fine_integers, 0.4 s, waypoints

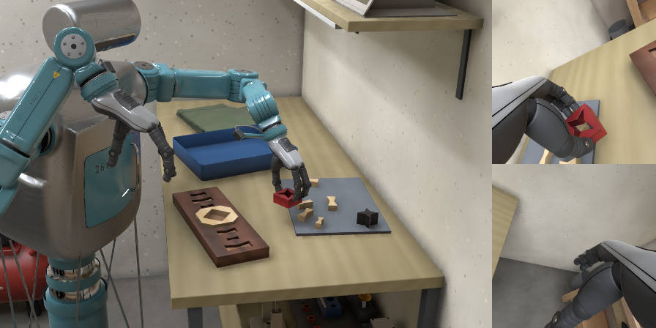R 462 -329 1154, 0 0 -100, 100 0 0, 96, tips 15 -12 123, 21 106 124, 4 106 125. L 548 185 904, 2 0 -100, -93 37 -2, 46, tips 15 -15 124, 21 -76 125, 4 -77 125. Base. Camera 1051 -1198 1588, -38 84 -38, 91 41 1
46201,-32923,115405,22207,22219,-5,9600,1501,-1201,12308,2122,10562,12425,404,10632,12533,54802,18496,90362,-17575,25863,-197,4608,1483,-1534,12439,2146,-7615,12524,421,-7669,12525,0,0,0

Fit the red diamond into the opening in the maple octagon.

46196,-32925,115406,22205,22217,-6,9600,1500,-1198,12309,2123,10560,12426,403,10630,12534,49246,14521,90355,-11591,29128,-222,3147,1610,-3699,12029,2099,-6213,12236,432,-6840,12344,1,0,0
